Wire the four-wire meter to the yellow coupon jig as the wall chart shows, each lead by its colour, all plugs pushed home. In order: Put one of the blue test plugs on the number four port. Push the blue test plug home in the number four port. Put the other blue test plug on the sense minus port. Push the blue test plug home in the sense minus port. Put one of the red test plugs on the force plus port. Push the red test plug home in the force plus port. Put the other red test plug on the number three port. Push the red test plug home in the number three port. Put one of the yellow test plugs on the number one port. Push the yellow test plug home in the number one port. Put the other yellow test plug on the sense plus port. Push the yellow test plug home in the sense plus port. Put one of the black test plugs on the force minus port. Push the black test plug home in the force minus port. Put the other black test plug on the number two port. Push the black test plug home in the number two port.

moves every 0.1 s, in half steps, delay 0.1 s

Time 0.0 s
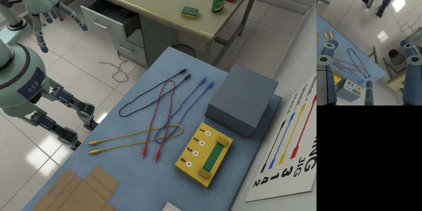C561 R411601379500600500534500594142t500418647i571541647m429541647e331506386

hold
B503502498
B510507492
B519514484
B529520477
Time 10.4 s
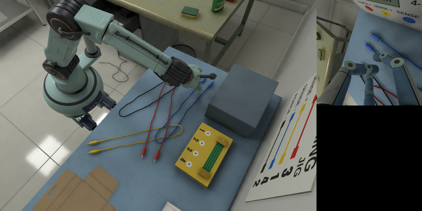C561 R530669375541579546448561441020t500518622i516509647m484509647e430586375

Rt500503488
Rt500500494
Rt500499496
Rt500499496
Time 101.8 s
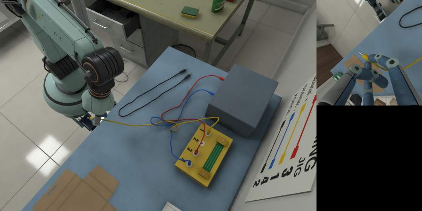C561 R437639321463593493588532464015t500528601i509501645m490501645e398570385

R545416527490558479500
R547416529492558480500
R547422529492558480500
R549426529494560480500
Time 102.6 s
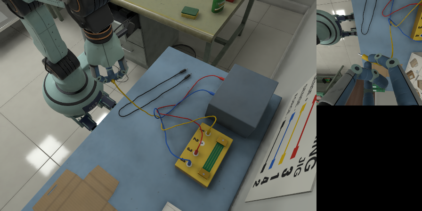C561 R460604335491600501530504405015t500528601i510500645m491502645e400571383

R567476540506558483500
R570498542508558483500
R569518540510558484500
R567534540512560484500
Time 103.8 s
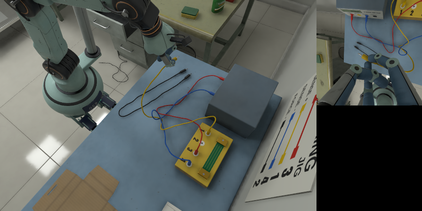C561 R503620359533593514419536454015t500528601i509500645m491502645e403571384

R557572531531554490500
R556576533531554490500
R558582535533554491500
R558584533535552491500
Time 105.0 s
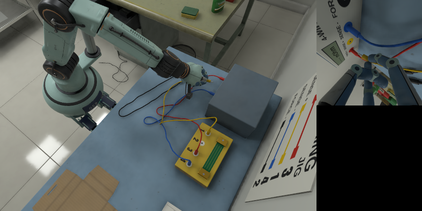C561 R540671374566571524439533572015t500528602i510500645m491502645e426583378

R513502489500502498500
hold
hold
hold
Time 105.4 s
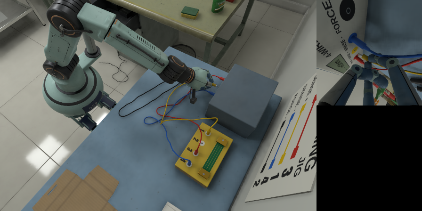C561 R544672371568570523441532574015t500528601i509500645m491502645e430585377

hold
hold
hold
hold
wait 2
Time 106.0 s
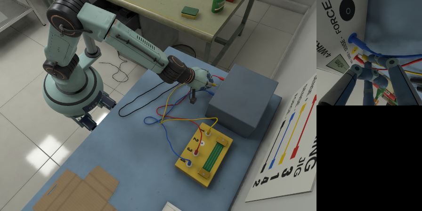C561 R544672371568570523441532574015t500528602i509500645m491502645e430585377

hold
hold
hold
R504500499509508496500
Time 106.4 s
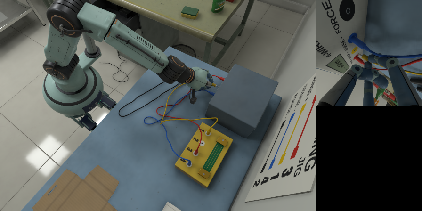C561 R544672371568570523441532574015t500528601i509500644m491502645e430585377

R506502499518518492500
R505504497521520490500
R505502497519518490500
R504500499512512494500
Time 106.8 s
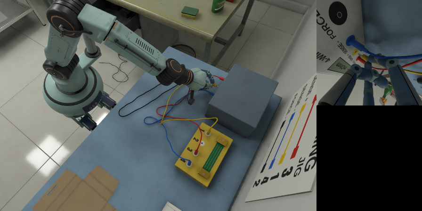C561 R545673371573564523451527583015t500528601i509500644m491502645e430585377

hold
R500500500
hold
hold
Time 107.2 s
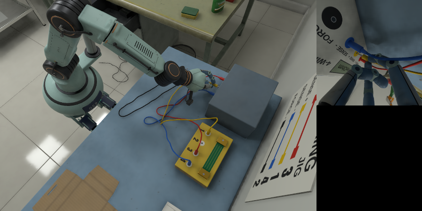C561 R546673370576561522456523587015t500528601i509500644m491502645e430585377

R498500498
R498502498
R502502498
R506502499
R508500500
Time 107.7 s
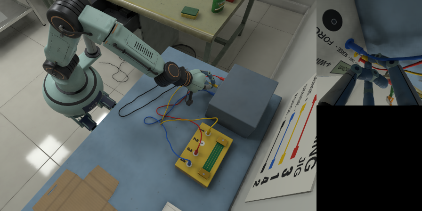C561 R546673370576561522456523587015t500528601i509500644m491502645e430586376

R508500502
R504500501
R502500498
R501498496
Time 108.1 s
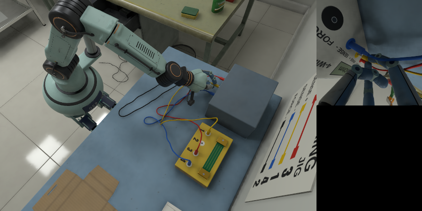C561 R547673370576561522456524587015t500528602i509500644m491502645e431586376

R499498494
R499496494
R501496494
R504496493
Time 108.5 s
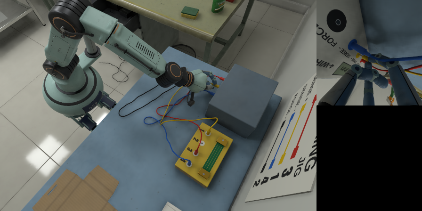C561 R547672369576561522456523587015t500528601i509500644m491503645e431586376

R508498492
R508500493500500498500
hold
hold
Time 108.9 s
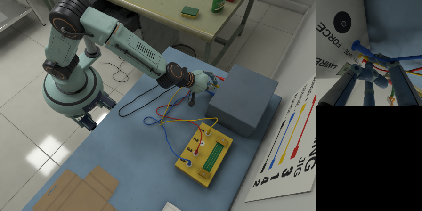C561 R548672368576560523456523587016t500528601i510501645m491505646e431587376

hold
Rt500500499i505504499m493504500
Ri508505499m492505499
Ri509504499m492505499
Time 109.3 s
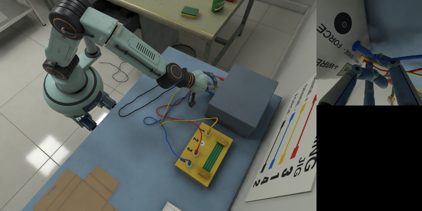C561 R548672368577560523456523587018t500528601i511502644m490506645e431587376

Ri510506500m492505500
Rt500500501i504504502m497502501
Rt500500502i500503503m500500502
Ri497501503
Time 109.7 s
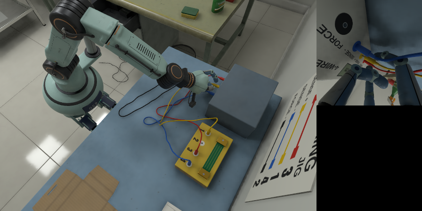C561 R548672368577560523456524587031t500528601i520509645m482511645e431587376

hold
Ri498500500
hold
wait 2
R492506507505500487500
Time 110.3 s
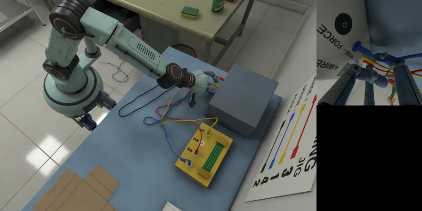C561 R548672368577560523456524587029t500528602i517510646m483510646e431587376

R487510513510500472500
R485512513512500466500
R486510509511500468500
R491506504507502479500
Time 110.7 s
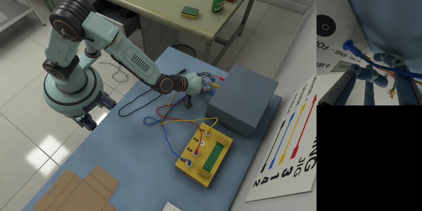C561 R546674371587542526461526588028t500528602i517510646m483510646e432587374

hold
hold
Ri500501501
Rm508495500
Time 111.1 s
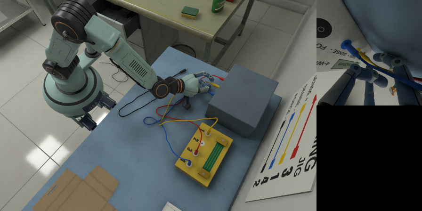C561 R545674371590536526463526589028t500528602i516509646m483510646e432588374

Ri491496501m509495500
Rm510494499
Ri491494500
Ri493495497m506497498
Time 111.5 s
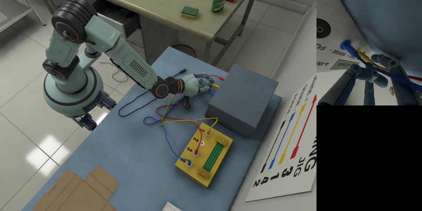C561 R545674371590536526463526589017t500528602i510507648m491505647e433588374

Ri490494494m508496497
Ri488493492m510495496
Rt500500499i487493491m512495495
Rt500500498i485494490m513496493
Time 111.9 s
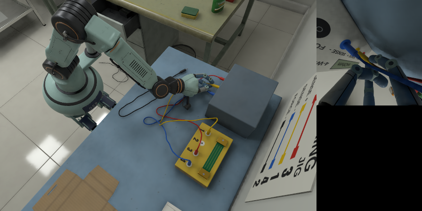C561 R545674371590536526463526589010t500528603i505502645m494502646e433588374

Ri494499496m507499496
Ri499502500m502501498
Ri500503501m501501499
Rt500500501i500503501m501501499
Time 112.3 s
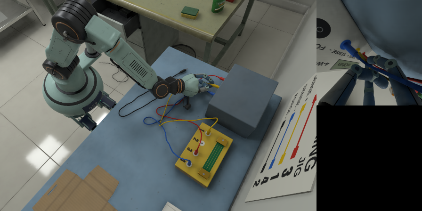C561 R545674371590536526463526589011t500528600i505501644m493503646e433588374

Rt500500502
hold
Ri503502502m499501500
Ri507505501m494504500
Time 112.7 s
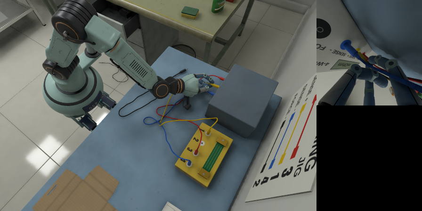C561 R545674371590536526463526589013t500528602i506503645m493504646e433588374

Rt500500498i507505501
Rm495503501
Rm498501500
Rm499500500
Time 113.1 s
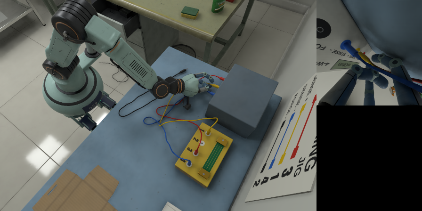C561 R545674371590536526463526589023t500528601i513508646m487508647e433588374

hold
Rt500500501
Rt500500502
hold
hold
Ri503502500m497502500
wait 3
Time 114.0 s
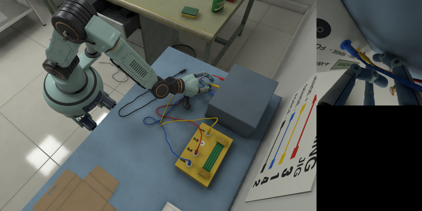C561 R545674371590536526463526589026t500528602i515509646m484509646e433588374

Ri502501500
Ri503501501
Ri504502501
hold
Ri504501501
hold
Ri502501501
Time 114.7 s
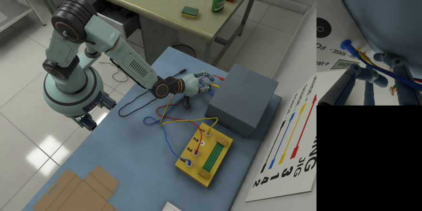C561 R545673371590536526463526589029t500528602i518510647m484509647e433588374

Ri501500500
R500500500500502498500i500500499
R496500499497510493500i499499499
R494500499494520490500i499500499
R494502499495516493500i499500500
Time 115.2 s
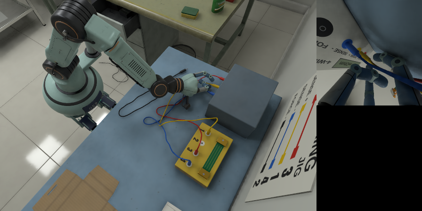C561 R545673370592534521469529591027t500528602i516508646m484509647e432588374

Ri500502501
Ri503504502
Ri505505502
Ri503502501m508495500
